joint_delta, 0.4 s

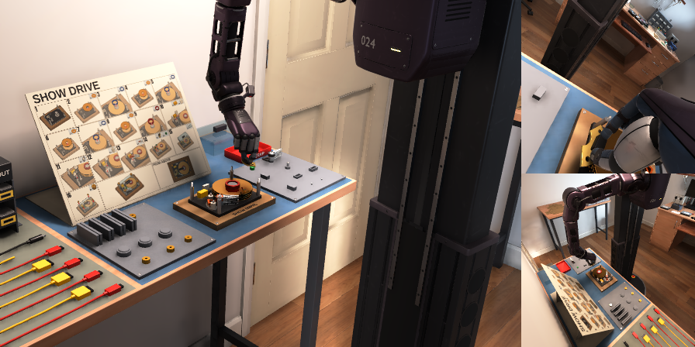R joints -32 87 -57 81 0 43 3, 57 -429 96, -1 0 -100, 7 100 0, 6, tips 13 26 104, 13 52 105, 5 38 52, -8 35 47, -18 35 43. Torso joints 915. Base. Camera 1024 763 754, -59 -69 -41, -78 63 6

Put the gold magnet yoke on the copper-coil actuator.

R587494543566464411725494t501511497i501490497m500500500r500499501l500500500 B500500500
